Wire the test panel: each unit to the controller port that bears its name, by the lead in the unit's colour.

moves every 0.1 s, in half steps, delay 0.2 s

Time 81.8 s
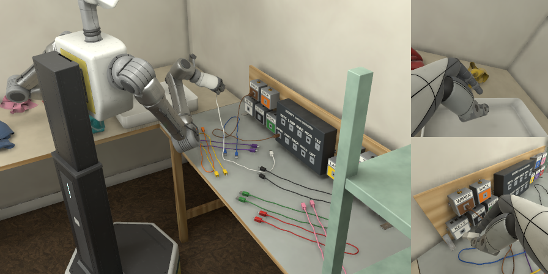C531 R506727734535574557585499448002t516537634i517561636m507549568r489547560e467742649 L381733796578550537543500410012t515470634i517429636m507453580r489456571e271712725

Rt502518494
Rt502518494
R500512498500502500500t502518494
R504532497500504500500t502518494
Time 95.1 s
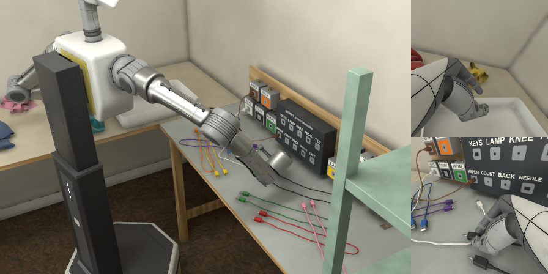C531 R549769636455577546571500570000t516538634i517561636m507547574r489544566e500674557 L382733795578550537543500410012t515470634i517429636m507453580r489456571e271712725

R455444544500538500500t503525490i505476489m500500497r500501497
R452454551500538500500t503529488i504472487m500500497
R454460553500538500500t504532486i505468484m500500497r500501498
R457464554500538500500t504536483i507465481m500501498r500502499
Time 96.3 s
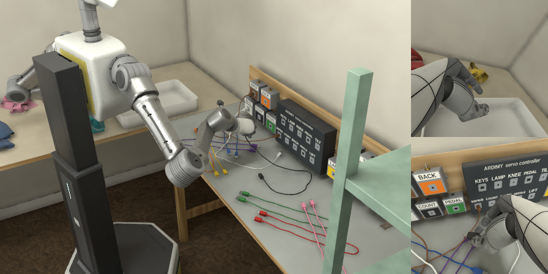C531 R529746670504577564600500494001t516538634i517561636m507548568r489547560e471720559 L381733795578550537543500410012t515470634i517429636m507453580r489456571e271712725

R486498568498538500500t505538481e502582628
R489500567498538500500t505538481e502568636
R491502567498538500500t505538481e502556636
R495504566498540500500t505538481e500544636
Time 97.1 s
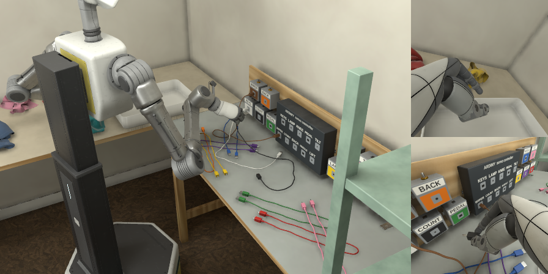C531 R526746697538577551579501439001t516538634i517561636m507548568r489547560e470745614 L381733795578550537543500410012t515470634i517429636m507453580r489456571e271712725

R516516554498538500500t502521493i503479492
R522522553498538500500t503521492
R527526552500538498500t502519493i503480492
R532532545500532500500t503523492i505477490m500499501
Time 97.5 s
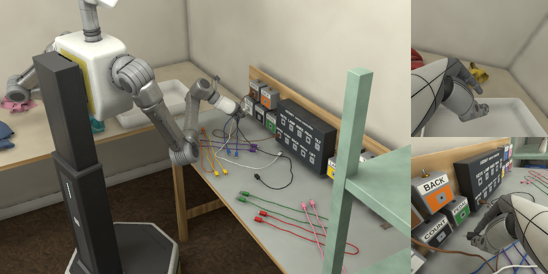C531 R529749709551578537559500419002t516538634i517562636m507549567r489547559e465746639 L381733795578550537543500410012t515470634i517429636m507453580r489456571e271712725

R537536538500524500500t503527489i505472487r500500501
R535534526500514500500t503531487i506469485
R527528516t504535484i507466482
R515516505t505538481i507463479
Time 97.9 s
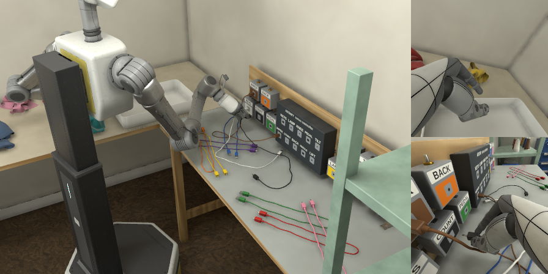C531 R537757719558578525540500408001t516538634i517561636m507548567r489547560e466741654 L381733795578550537543500410012t515470634i517429636m507453580r489456571e271712725

R506504499502498500500t505539480i507461477
Rt504537482i507463480
Rt503529488i505470486m500501499r500500499
Rt502522493i503477491
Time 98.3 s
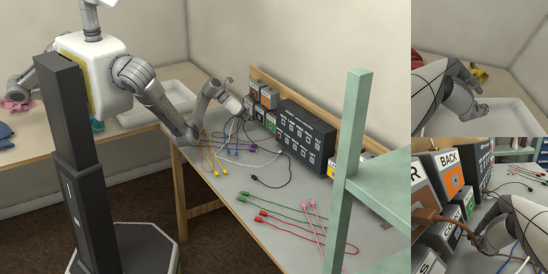C531 R540760720558577525540500408000t517539634i518562636m507548567r489547560e467740655 L381733795578550537543500410012t515470634i517429636m507453580r489456571e271712725

Rt502520493i503479492
Rt502520493
R501498496t502521493i496479491m500500501
Rt502521493
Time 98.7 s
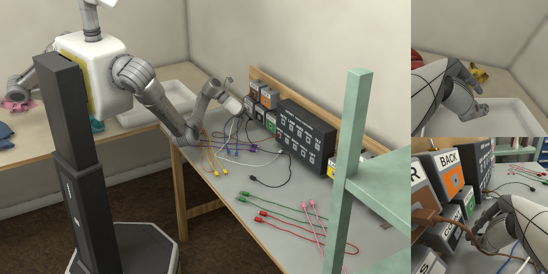C531 R540760720558577525540500408001t516538635i522562637m507549567r489547559e467740655 L381733795578550537543500410012t515470634i517429636m507453580r489456571e271712725

Rt502521493r500500501
Rt502521492
Rt502521492
Rt502521492
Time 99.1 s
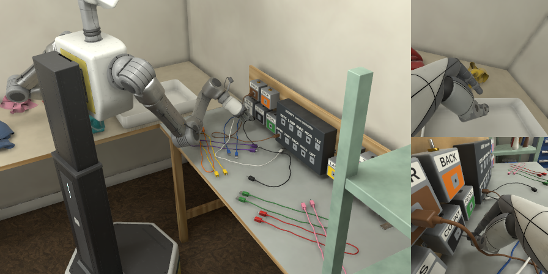C531 R540760720558577525540500408002t516538635i518562636m507549567r489547560e467740654 L381733795578550537543500410012t515470634i517429636m507453580r489456571e271712725

Rt502521493
Rt502521493
Rt502521493
Rt502521493
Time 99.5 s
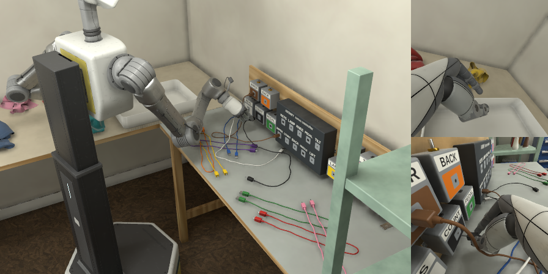C531 R540760720558577525540500408002t516538635i518562636m507549567r489547560e467740654 L381733795578550537543500410012t515470634i517429636m507453580r489456571e271712725

Rt502521493
Rt502521493
Rt502521493
Rt502521492
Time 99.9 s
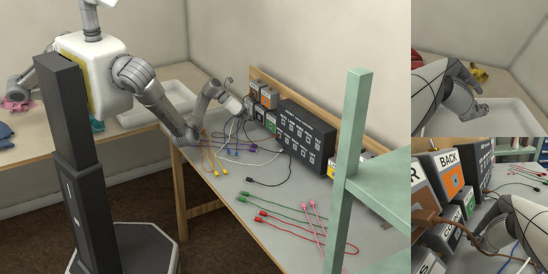C531 R540760720558577525540500408002t516538635i518562636m507549567r489547560e467740654 L381733795578550537543500410012t515470634i517429636m507453580r489456571e271712725

Rt502521492
Rt502521493
Rt502521493
Rt502521493
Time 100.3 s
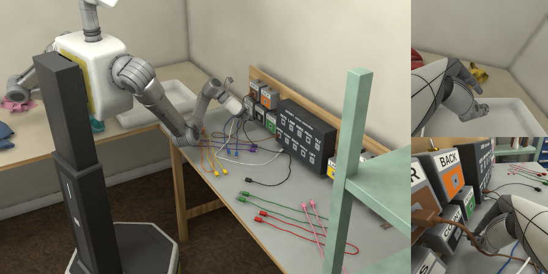C531 R540760720558577525540500408002t516538635i518562636m507549567r489547560e467740654 L381733795578550537543500410012t515470634i517429636m507453580r489456571e271712725

Rt502521493
Rt502521493
Rt502521493
Rt502521493
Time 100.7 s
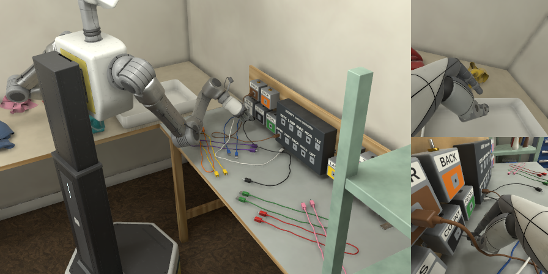C531 R540760720558577525540500408002t516538635i518562636m507549567r489547560e467740654 L381733795578550537543500410012t515470634i517429636m507453580r489456571e271712725

Rt502521492
Rt502521492
Rt502521493
R506500499502506500500t502521493
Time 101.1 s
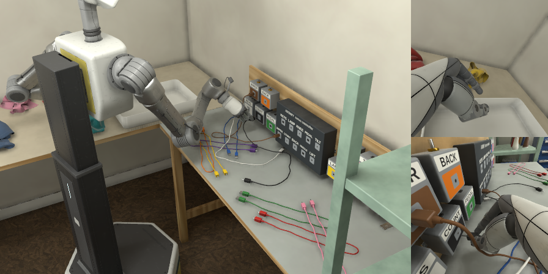C531 R540760720558577525540500408002t516538635i518562636m507549567r489547560e467740654 L381733795578550537543500410012t515470634i517429636m507453580r489456571e271712725

R510500500502510498500t502521493
R510500500500508498500t502521493
R508500501t502521493
R511498502t502521493e513492504
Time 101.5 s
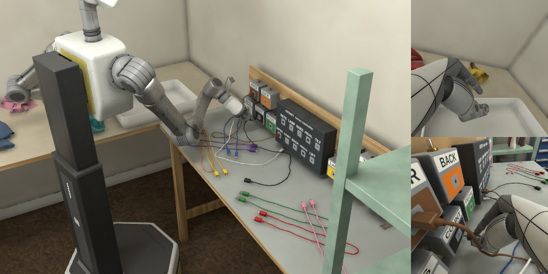C531 R542760721560577523536500407002t516538635i518562636m507549567r489547560e467739657 L381733795578550537543500410012t515470634i517429636m507453580r489456571e271712725

R511498504t502521493
R515500505t502521492
R517502507t502521492
R516502507t503525490i504474489m500499500
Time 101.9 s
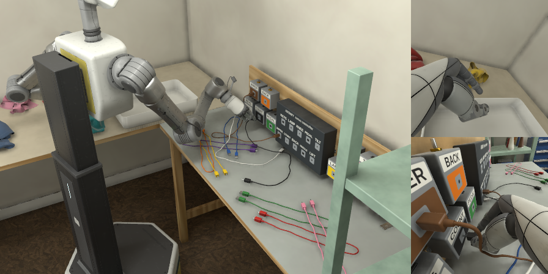C531 R544760722560577522535500406002t516538635i518562636m507549567r489547560e469738658 L381733795578550537543500410012t515470634i517429636m507453580r489456571e271712725

Rt503529489i505471487
R508502501t504532486i506467484
R508502499t504535484i507464481
R510502500t505539481i508461478
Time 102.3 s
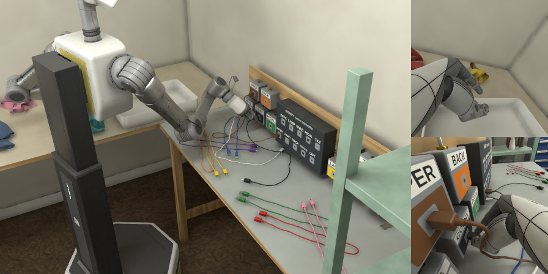C531 R546760723560577522535500406001t516538635i517562636m507548567r489547560e470737659 L381733795578550537543500410012t515470634i517429636m507453580r489456571e271712725

R511502504t505540480i508460477
R511502504t505540480
Rt505540480
R504502497502500500500t505540480i508459477
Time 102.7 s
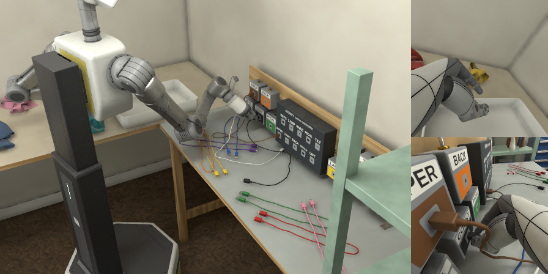C531 R546760723560577522535500406000t517539634i517562636m507548567r489547560e470736660 L381733795578550537543500410012t515470634i517429636m507453580r489456571e271712725

R499500494t505540480
R499500494t505540480
Rt505540480
Rt505540480
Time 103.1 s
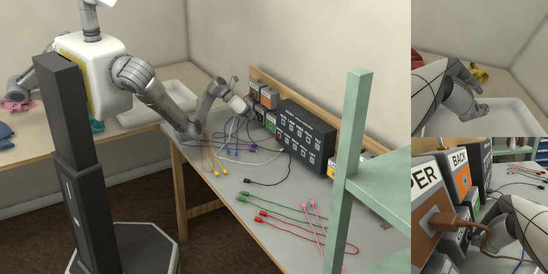C531 R546760723560577523535500406000t517539634i517562636m507548567r489547560e470737659 L381733795578550537543500410012t515470634i517429636m507453580r489456571e271712725

Rt505540480
Rt505539480i508460477
Rt503530487i505470485m500500502r500499502
R502500498t500509496i501491495m500499508r500497507
Rt499494500i499507499m500500508r500499508
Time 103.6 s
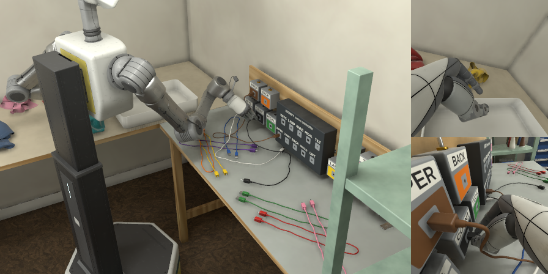C531 R546760723560577523535500406000t517538634i518562636m507548568r489547560e470737659 L381733795578550537543500410012t515470634i517429636m507453580r489456571e271712725

R504498497t499492500i499509499m500499509r500499506
R502498498t499492500i499510500r500499505
R495496495i499505500m500499504
R479480487t500499500
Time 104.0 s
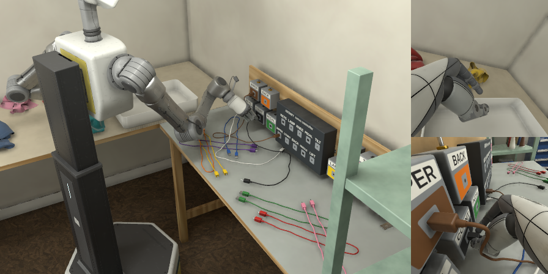C531 R547760723560577523535500406010t516532634i517568635m507547578r489544569e470737659 L381733795578550537543500410012t515470634i517429636m507453580r489456571e271712725

R461464474t500501500i500499500
R445458453498496502500e482526458
R438460434499492504500e481532440
R441466417497490505500
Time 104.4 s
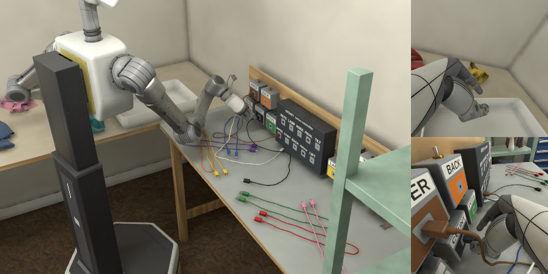C531 R541755719560577523535501407013t515530634i516571635m507547580r489543571e467741654 L381733795578550537543500410012t515470634i517429636m507453580r489456571e271712725

R449474407497488505500e462534425
R460482399497488507500e460532422
R471488393497488507500e465526415
R485494391495488505500e477520405
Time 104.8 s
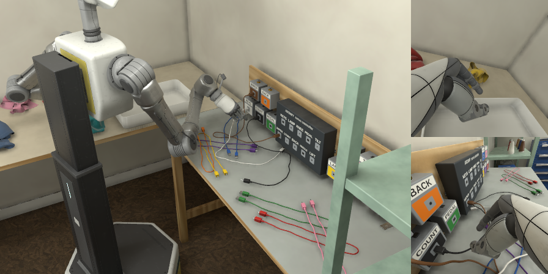C531 R529749702555579527544501410013t515530634i517571635m507547580r489543571e460748637 L381733795578550537543500410012t515470634i517429636m507453580r489456571e271712725

R495498389495486505500e469516406
R509504389495486505500e456514414
R520508393497488505500e448510426
R531516397497488505500e466502423
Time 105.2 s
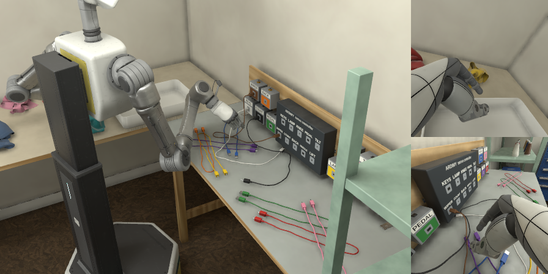C531 R526748679548582530553501415013t515530634i517571635m507547580r489543571e453752617 L381733795578550537543500410012t515470634i517429636m507453580r489456571e271712725

R541524401495488505500e487492413
R553534411495488505500e501484413
R556542425496488503500e505482422
R544546450496490503500e502486443
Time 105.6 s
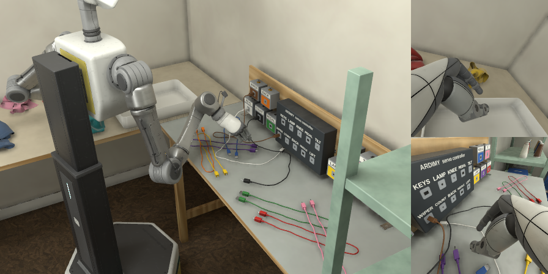C531 R533752658542585532561500421013t515530634i517571635m507547580r489543571e449751600 L381733795578550537543500410012t515470634i517429636m507453580r489456571e271712725

R529542470498494502500
R514526487
hold
hold
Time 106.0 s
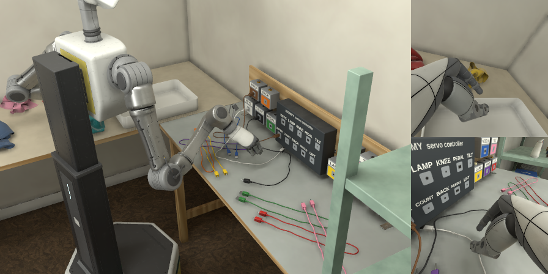C531 R541761649537587533566501425012t515530634i517571635m507547580r489543571e449748591 L381733795578550537543500410012t515470634i517429636m507453580r489456571e271712725

hold
hold
hold
R498498500500498500500
R498498502
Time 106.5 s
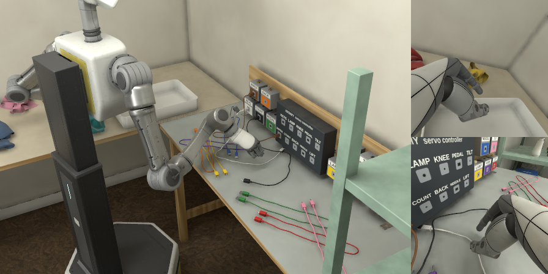C531 R542762649538586533565501424012t515530634i517571635m507547580r489543571e449748592 L381733795578550537543500410012t515470634i517429636m507453580r489456571e271712725

R500500500
hold
hold
hold
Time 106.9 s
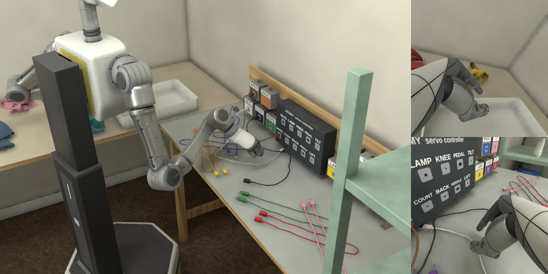C531 R542762649537587533566501425012t515530634i517571635m507547580r489543571e449748592 L381733795578550537543500410012t515470634i517429636m507453580r489456571e271712725

R510510508
R522524519
R529532523
R530536523
R526534520500502498500e517500517
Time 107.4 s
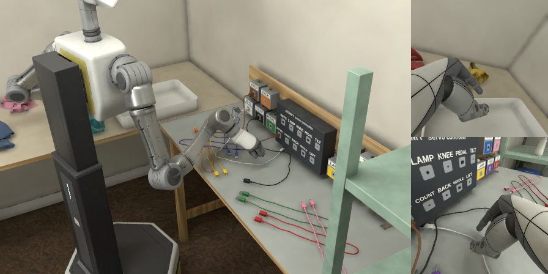C531 R545765652537587533566501425012t515530634i517571635m507547580r489543571e451749595 L381733795578550537543500410012t515470634i517429636m507453580r489456571e271712725

R519528513
R510522508
R505516503
R502508500
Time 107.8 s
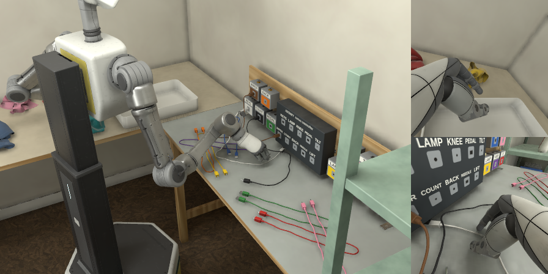C531 R550772656538586533565500424012t515530634i517571635m507547580r489543571e453749598 L381733795578550537543500410012t515470634i517429636m507453580r489456571e271712725

hold
hold
hold
hold
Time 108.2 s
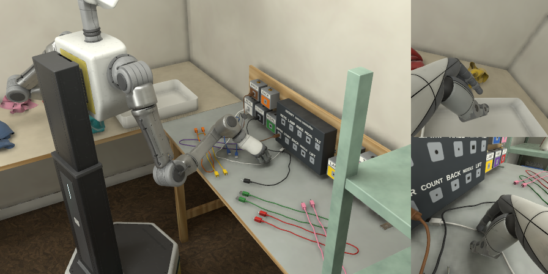C531 R550774656538586533565500424012t515530634i517571635m507547580r489543571e453749598 L381733795578550537543500410012t515470634i517429636m507453580r489456571e271712725

hold
R497500496
R488502490
R476500480
R469500473
R468500471e472498470
R468500471e474496468
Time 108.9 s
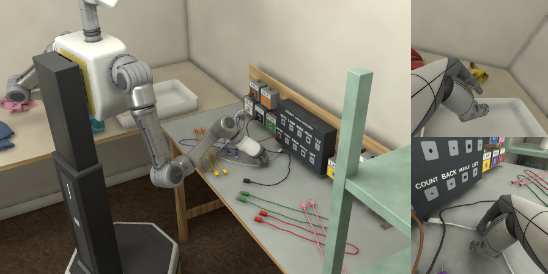C531 R546774653538586533565500424012t515531634i517571635m507547580r489543571e449749595 L381733795578550537543500410012t515470634i517429636m507453580r489456571e271712725

R466500469
R467500471
R467500471
R468500471
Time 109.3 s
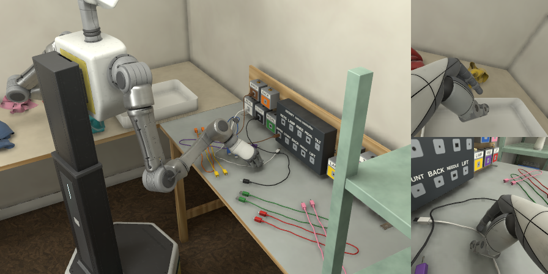C531 R539774647538586533566500424012t515531634i517571635m507547580r489543571e442749589 L381733795578550537543500410012t515470634i517429636m507453580r489456571e271712725

R468500471
R471500473e472492470
R473496476
R488474488503498495500
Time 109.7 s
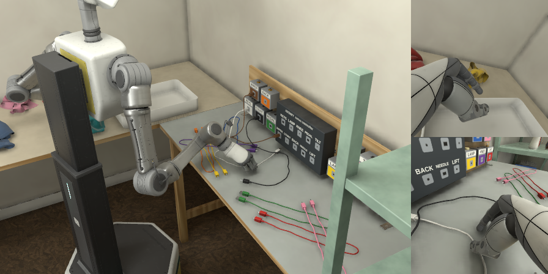C531 R533774641538586533565500424012t515531634i517571635m507547580r489543571e435748583 L381733795578550537543500410012t515470634i517429636m507453580r489456571e271712725

R506454501506498491500
R531448515512498486500e520498500
R549454524515498483500
R549470524512498488500
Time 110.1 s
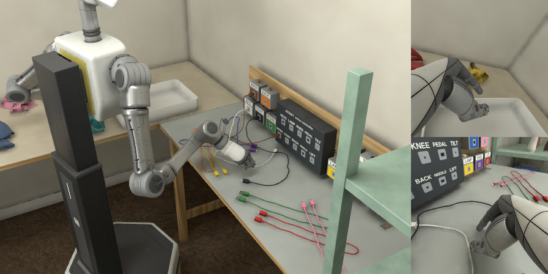C531 R534766641543582538566499425012t515531634i517571635m507547580r489543571e435747581 L381733795578550537543500410012t515470634i517429636m507453580r489456571e271712725

R538484520507498493500
R521494513
R507496503502500498500
R500498498
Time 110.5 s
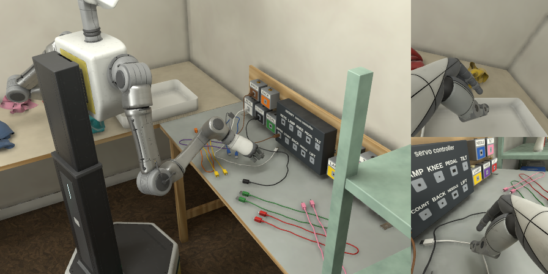C531 R542762646547577543567500426012t515531634i517571635m507547580r489543571e441747584 L381733795578550537543500410012t515470634i517429636m507453580r489456571e271712725

hold
hold
hold
R515502518500498500500e520500511
